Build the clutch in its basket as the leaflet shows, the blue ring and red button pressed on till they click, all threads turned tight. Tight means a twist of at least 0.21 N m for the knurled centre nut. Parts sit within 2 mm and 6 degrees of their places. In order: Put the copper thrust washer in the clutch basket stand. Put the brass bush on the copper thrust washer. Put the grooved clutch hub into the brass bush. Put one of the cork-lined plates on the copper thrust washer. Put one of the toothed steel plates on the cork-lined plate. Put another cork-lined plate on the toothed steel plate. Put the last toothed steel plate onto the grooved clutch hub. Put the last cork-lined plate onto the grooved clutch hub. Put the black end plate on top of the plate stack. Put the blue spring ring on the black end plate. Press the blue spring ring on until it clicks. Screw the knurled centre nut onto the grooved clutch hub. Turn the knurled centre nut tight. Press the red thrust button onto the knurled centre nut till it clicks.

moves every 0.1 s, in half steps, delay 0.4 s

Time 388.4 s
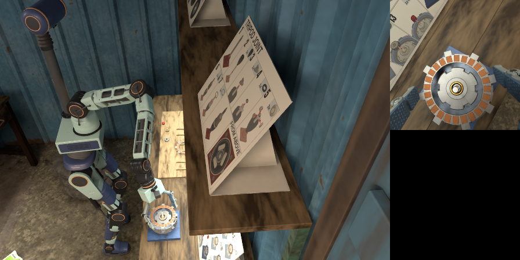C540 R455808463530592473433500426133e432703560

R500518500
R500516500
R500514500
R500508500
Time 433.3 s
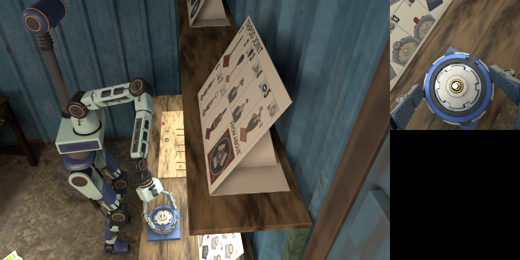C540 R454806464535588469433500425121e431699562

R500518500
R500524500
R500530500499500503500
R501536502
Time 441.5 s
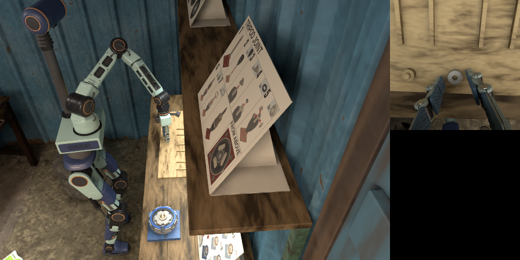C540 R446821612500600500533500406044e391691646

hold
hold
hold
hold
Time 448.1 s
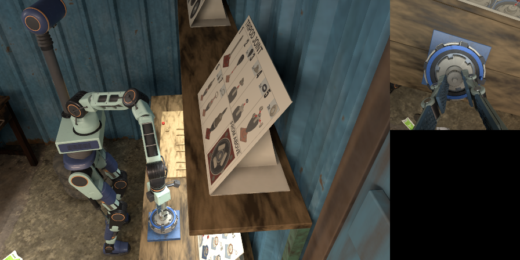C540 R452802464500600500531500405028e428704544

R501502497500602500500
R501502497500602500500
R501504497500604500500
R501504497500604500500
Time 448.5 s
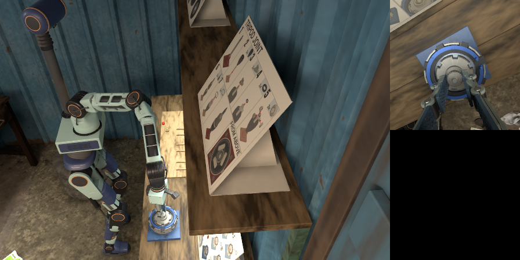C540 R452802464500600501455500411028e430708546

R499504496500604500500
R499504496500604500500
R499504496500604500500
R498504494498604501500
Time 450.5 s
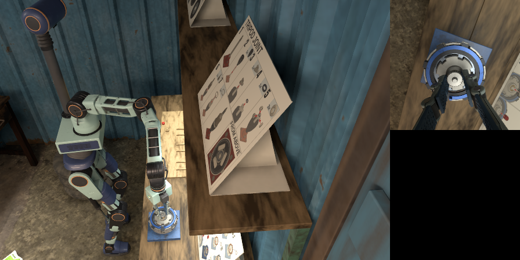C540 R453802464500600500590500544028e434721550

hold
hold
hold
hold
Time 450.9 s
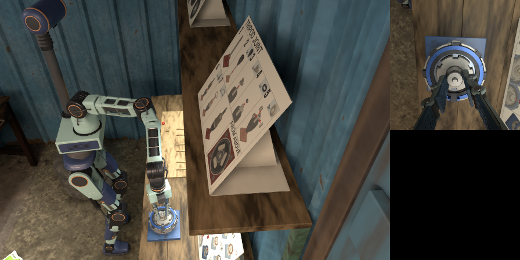C540 R452802464500600500594500534039e434722550

R502500499500476500500e500502500
R502500499500448500500
R500500500500424500500
R500498500500406500500
R500498500500400500500e499494498
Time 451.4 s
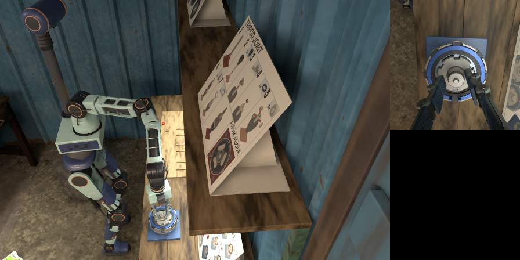C540 R452802464500600500591500541039e434722550

R500500500500396500500
R500500500500396500500
R500500500500396500500
R500500500498396501500
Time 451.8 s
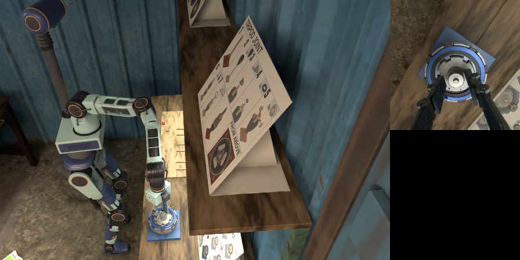C540 R452802464500600500547500588039e434720550

R501500502498396501500e500494500
R501498502501396502500
R500498500501396502500
R500500500500398500500
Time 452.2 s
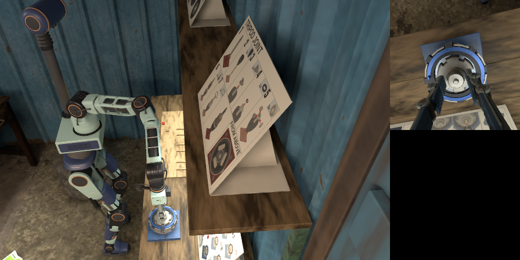C540 R452802464500600500470500595039e433718549

R500500500500394500500
R500500500500396500500
R499500498500396500500e497492499
R500500500500398500500
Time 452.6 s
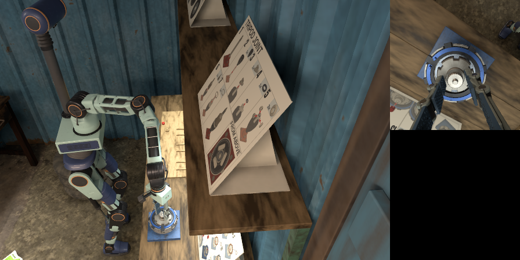C540 R452802464500600500407500538039e432715548

R500500500500396500500
R500498500500396500500
R500498500500398500500
R500500500500398500500
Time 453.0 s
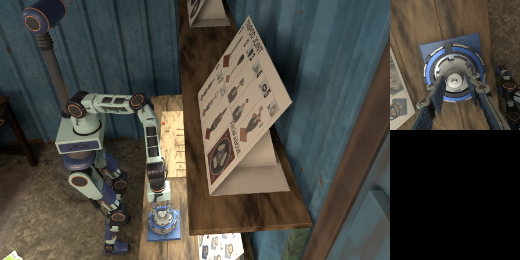C540 R452802464500600500408500461039e432713548

R500500500500396500500
R500500500500398500500
R500500500500398500500
R500500500500396500500
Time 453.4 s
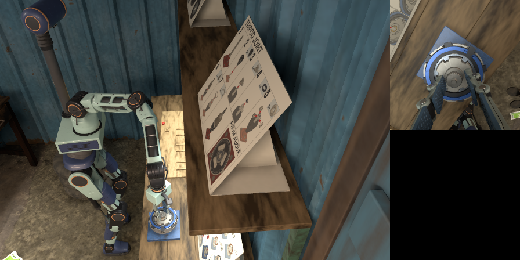C540 R452802464500600500454500411039e430709546

R500500500500398500500
R500498500500398500500e494488494
R500498500500398500500
R500500500500396500500
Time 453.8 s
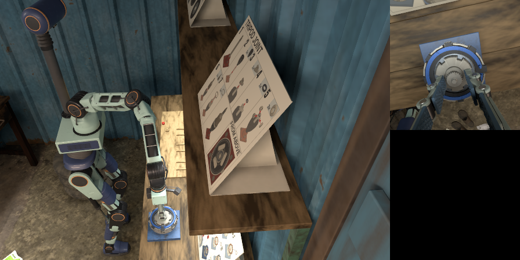C540 R452802464500600500531500405039e428705545

R500500500500396500500
R500500500500404500500
R500498500500414500500
R498502501501428502500e464460466
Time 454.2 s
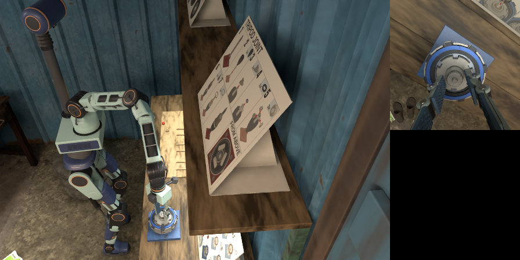C540 R452802464500600500589500454039e426702543

R498502501501444502500e436442439
R501496497499454498500e428446435
R503494498499472498500e455472460
hold
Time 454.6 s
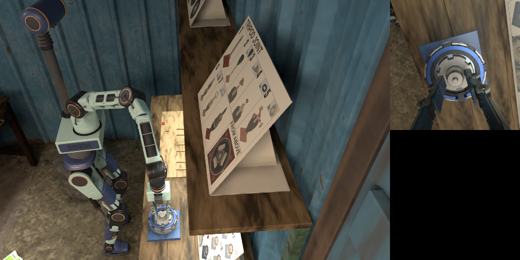C540 R452803464499600500597501523039e422696538

hold
hold
R498500501500500500477
hold
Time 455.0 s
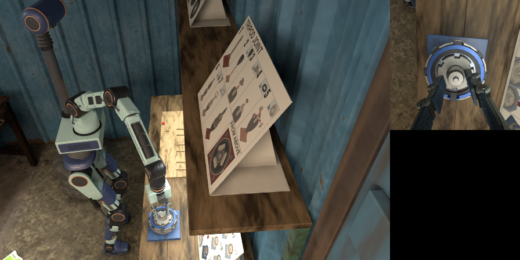C540 R452802464500600500592500539039e412689530

hold
hold
hold
hold
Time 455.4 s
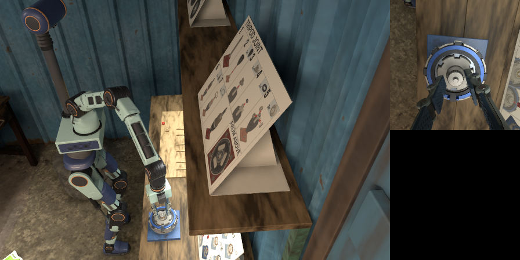C540 R453802464500600500592500539029e412689530

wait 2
R499500498500526500500
R499502498500552500500
R497502499500578500500e523514521
R497502499500596500500
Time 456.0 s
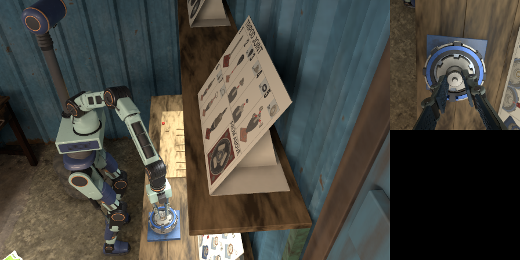C540 R453802464500600500592500539028e412689530

R497502499500602500500e536526534
R499502498500606500500
R500502500498604501500
R500502500498606501500
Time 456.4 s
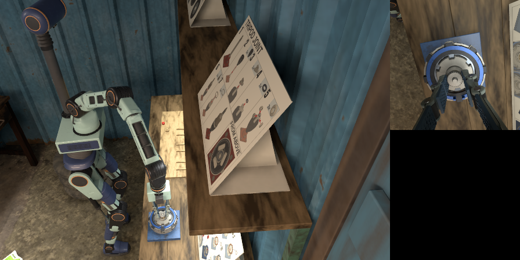C540 R452802464500600500600500496028e416691533

R499502498500606500500
R499502498500604500500
R501502497500606500500
R501502497501606502500
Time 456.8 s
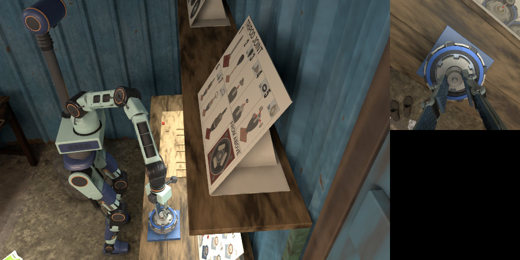C540 R452802464500600500567500426028e422696539

R501502497500606500500
R501502497498604501500
R501502497498606501500
R501502497498606501500
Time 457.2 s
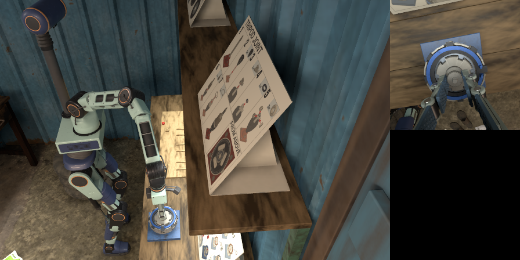C540 R452802464500600500493500400028e425700541

R501502497498604501500
R499502496500604500500
R499502496500606500500
R499502496498604501500
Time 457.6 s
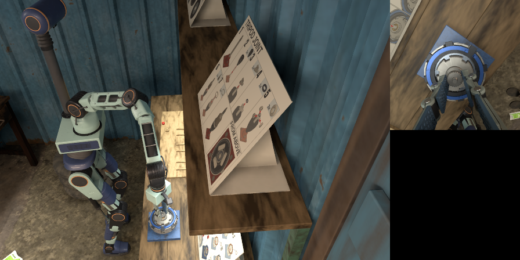C540 R452802464500600501418500443028e427704544

R498502497498606501500
R498502497498606501500
R498502497498606501500
R498502497500604500500
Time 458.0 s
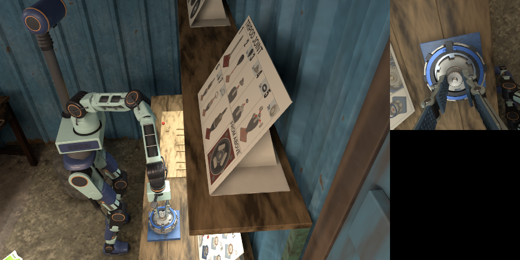C540 R453802464500600501400500508028e429708546

R498502497500606500500
R498502497498606501500
R496502498498604501500
R496502498500606500500
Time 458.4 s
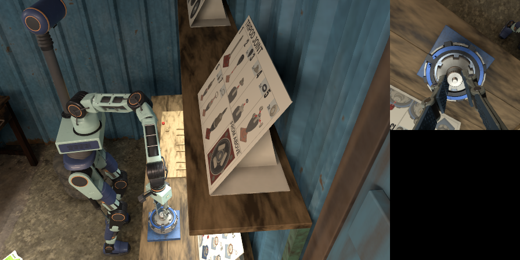C540 R453802464501600501443500583028e431711547

R496502498500606500500
R496502498500606500500
R496502498500606500500
R497502499500602500500
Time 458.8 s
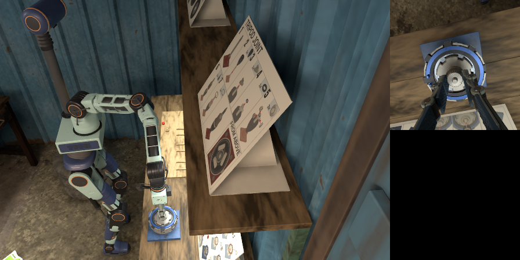C540 R453802464501600500520500598028e432714549

R497502499501584502500
R497502499500562500500
R497502499500536500500
R497502499500512500511
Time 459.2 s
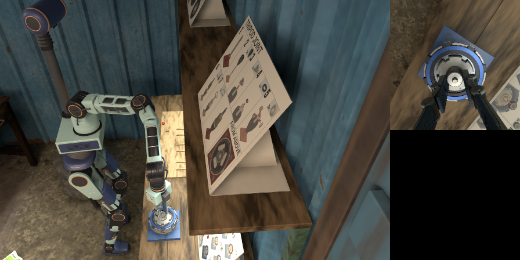C540 R453802464500600500578500562028e433717550

hold
hold
hold
hold
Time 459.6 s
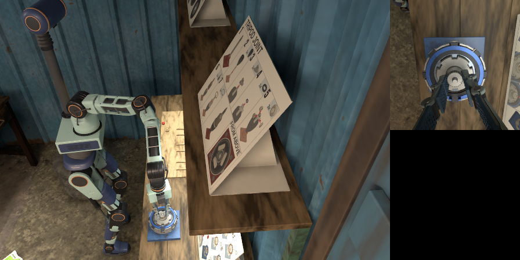C540 R453802464500600499596500527029e433718550

hold
R500500500500474500500
R500500500500446500500
R500500500500422500500
R500500500500404500500e498492497
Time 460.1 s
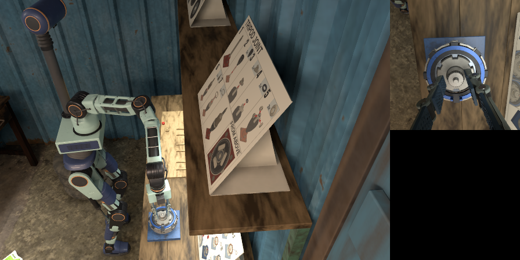C540 R452802464500600500596500527039e433718550

R500500500501394502500
R500500500499390503500
R502500499500392500500
R500500500500394500500
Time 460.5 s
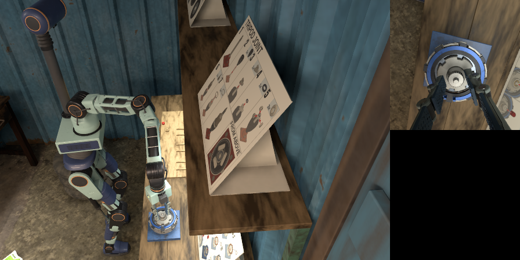C540 R452802464500600500567500574039e433716549

R500500500500392500500
R500498500500390500500
R500498500500390500500
R500500500500392500500
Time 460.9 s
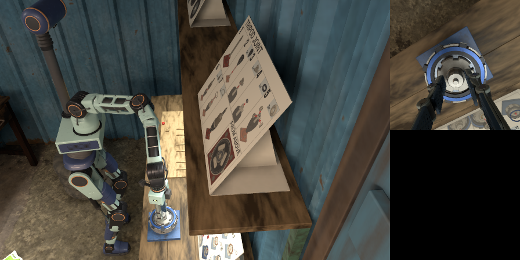C540 R452802464500600500502500600039e432713548

R501500502500392500500
R500500500500392500500e496490498
R499500498500392500500
R500500500500392500500
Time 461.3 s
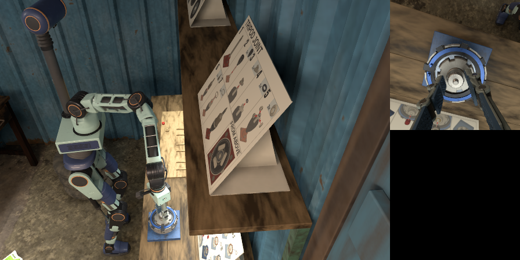C540 R452802464500600500428500569039e430709546

R500500500500390500500
R501500502500390500500
R500500500500392500500
R499498498500394500500
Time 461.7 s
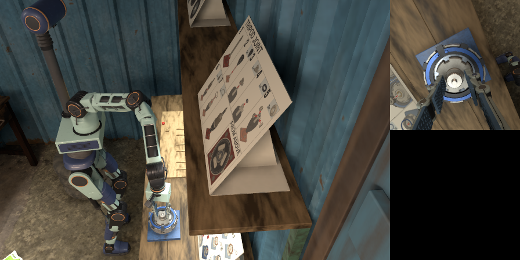C540 R452802464500600501400500495039e429707545

R500500500500392500500
R500500500500394500500
R500500500500412500500
R500498500500434500500
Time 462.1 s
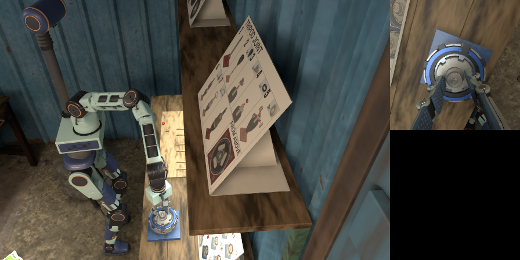C540 R452802464499600501443500418039e427703543

R500500500500464500500
hold
hold
R501500502500500500477
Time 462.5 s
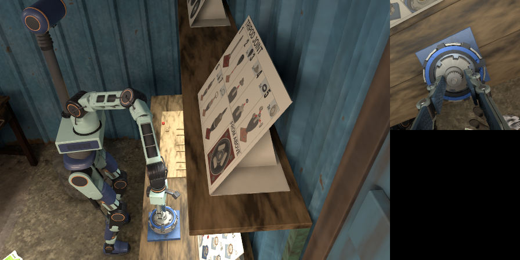C540 R452802464499600500501500400039e424700541

hold
R500500500
hold
hold
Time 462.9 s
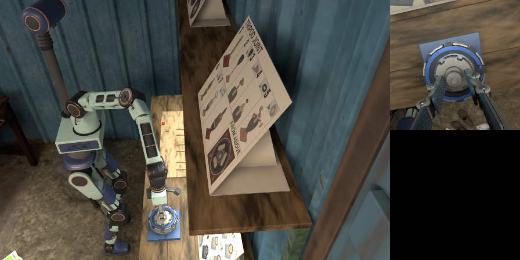C540 R452802464499600500512500401039e424699541

hold
hold
hold
R499500498499526498500
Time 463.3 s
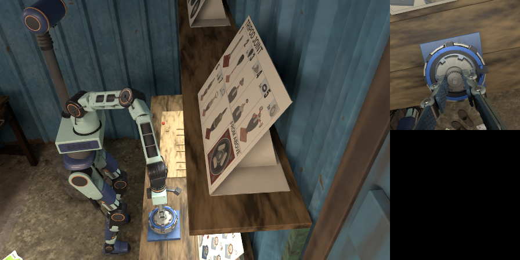C540 R452802464499600500512501401029e424699541

R499500498499554498500
R501500497500580500500
R501500497498598501500
R501500497498608501500
R501500497500612500500
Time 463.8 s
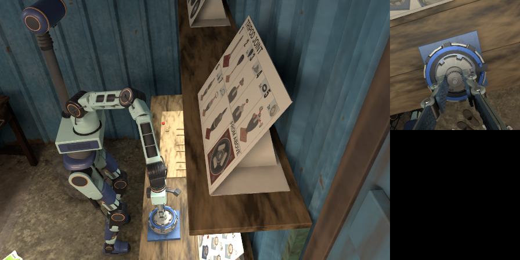C540 R452802464500600500493500400029e425700541

R501500497500608500500
R501500497498608501500
R498500497498608501500
R498500497500608500500
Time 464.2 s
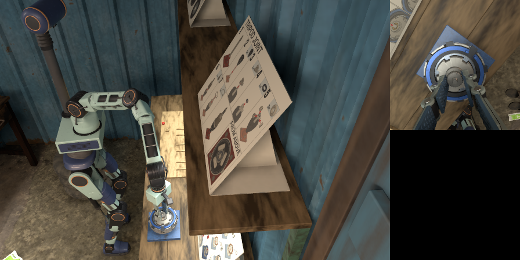C540 R452802464500600501418500442029e427704544

R498500497498610501500
R498500497498610501500
R498500497498610501500
R498500497500612500500
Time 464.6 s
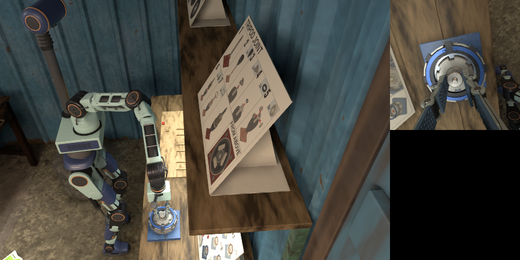C540 R453802464500600501400500509029e429708545

R498500497500610500500
R498500497498608501500
R498500497498608501500
R496500498500610500500
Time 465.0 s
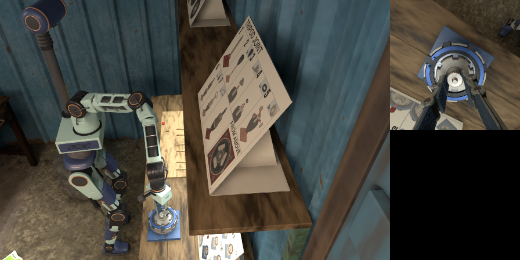C540 R453802464501600501448500585029e431711547

R496500498500610500500
R496500498501610502500
R496500498501610502500
R496500498500606500500
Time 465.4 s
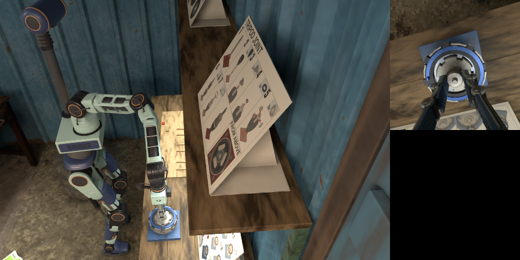C540 R453802464501600500526500597029e432714549

R497500499500588500500
R497500499500566500500
R497500499500538500500
R497500499500514500510
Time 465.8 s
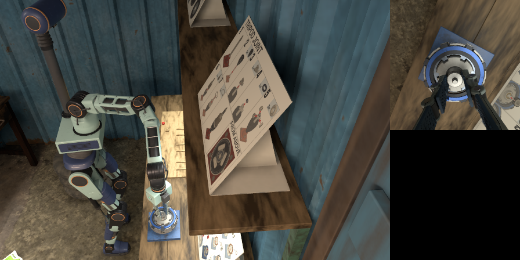C540 R453802464500600500587500549029e433717549

hold
hold
hold
hold
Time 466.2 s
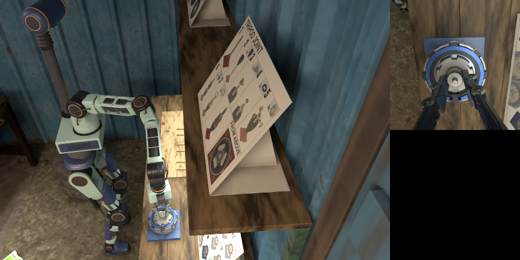C540 R453802464500600500596500527029e433718549

hold
R500500500500474500500
R500500500500446500500e500502500
R500500500500420500500
R500500500500402500500
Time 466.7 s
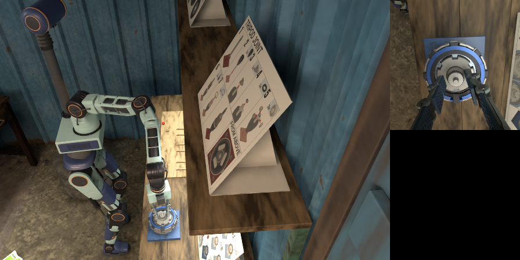C540 R452802464500600500596500529039e433718549

R500498500500392500500
R500500500500390500500
R500500500498394501500
R502500499498392501500
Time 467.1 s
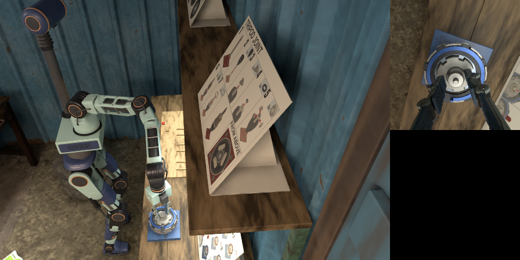C540 R452802464500600500567500574039e433717549

R500500500500392500500
R500500500501392502500
R500498500500392500500
R500500500500392500500
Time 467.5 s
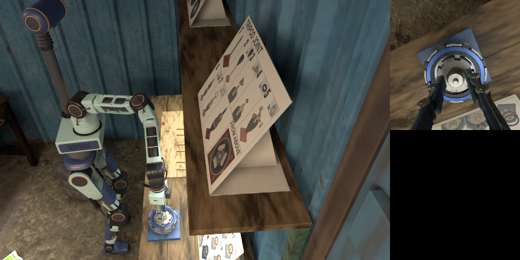C540 R452803464500600500481500598039e432714548

R500500500500392500500
R500500500500390500500
R500500500500390500500
R500500500500390500500
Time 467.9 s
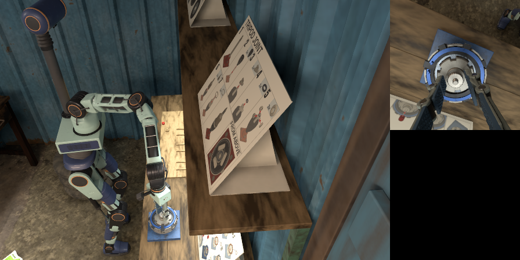C540 R452803464500600501422500562039e430710546

R500500500500392500500
R500500500500394500500
R500498500500392500500
R500500500500392500500
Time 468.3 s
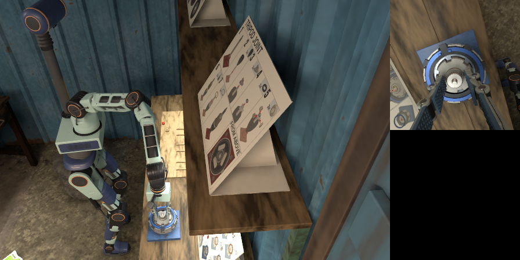C540 R452803464500600501401500484039e428706544

R500500500500390500500
R500500500500398500500
R500500500500414500500
R500500500500436500500
